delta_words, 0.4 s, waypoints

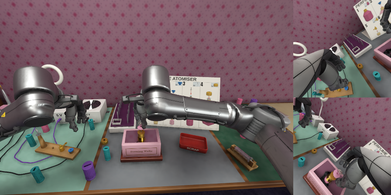R -23 329 444, 0 100 0, -30 0 95, 43, tips 14 21 134, 26 81 135, 6 80 135, -11 43 71. L -266 324 417, 0 100 0, 5 0 -100, 33, tips 15 -26 134, 25 -75 135, 7 -75 135, -11 -43 72. Base. Camera 1300, 0 44 90, 100 0 0

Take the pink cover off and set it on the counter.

R down 60 near 1 tipaway 0 open 1t500500500i500500500m500500500r500501500 L tipaway 0 close 1t500500500i500500500m500500500r501500500 B500500500
